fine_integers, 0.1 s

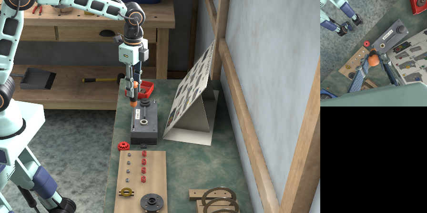R 446 201 250, 0 0 -100, 27 96 0, 32. Base. Camera 799 -1054 1051, -16 81 -56, 98 22 3
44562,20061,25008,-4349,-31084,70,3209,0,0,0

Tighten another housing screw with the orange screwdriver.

44479,19948,24508,-5362,-30924,70,2258,-9,15,5
